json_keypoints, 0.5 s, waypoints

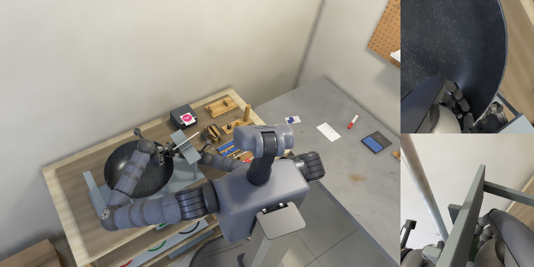R 496 212 178, -27 87 42, 95 31 -4, 0, tips 17 36 107, 19 53 108, 7 45 63, -10 42 56, -22 42 51. L 488 214 178, 32 -80 -51, 0 -53 85, 2, tips 18 -33 106, 19 -56 108, 7 -44 66, -10 -42 59, -21 -41 54. Base. Camera -417 386 1478, 58 -22 -78, -33 -94 2
{"right": {"points": [527.8, 107.7, 128.2, 486.1, 208.7, 178.8, 505.1, 214.9, 178.0], "thumb": [17.4, 35.7, 106.7], "index": [18.9, 53.4, 107.7], "middle": [6.7, 45.3, 63.0], "ring": [-10.4, 42.5, 56.4], "little": [-21.9, 42.0, 51.4]}, "left": {"points": [450.0, 310.6, 239.1, 488.2, 208.5, 187.6, 488.2, 220.1, 169.3], "thumb": [18.3, -33.2, 105.9], "index": [19.0, -55.9, 107.9], "middle": [6.5, -43.8, 66.1], "ring": [-10.0, -41.7, 59.3], "little": [-21.5, -40.7, 53.7]}, "base": [0.0, 0.0, 0.000]}

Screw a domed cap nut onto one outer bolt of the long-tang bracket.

{"right": {"points": [527.5, 107.7, 128.5, 485.7, 208.8, 178.9, 504.9, 215.1, 178.1], "thumb": [18.3, 39.7, 104.6], "index": [19.8, 49.6, 105.1], "middle": [6.7, 44.8, 63.1], "ring": [-10.1, 42.4, 56.5], "little": [-21.4, 41.7, 51.8]}, "left": {"points": [453.7, 309.1, 240.9, 496.1, 208.8, 189.1, 479.8, 213.2, 172.6], "thumb": [17.5, -33.8, 105.9], "index": [18.0, -60.9, 107.9], "middle": [6.5, -43.5, 71.6], "ring": [-10.0, -40.7, 64.3], "little": [-21.7, -40.7, 57.2]}}
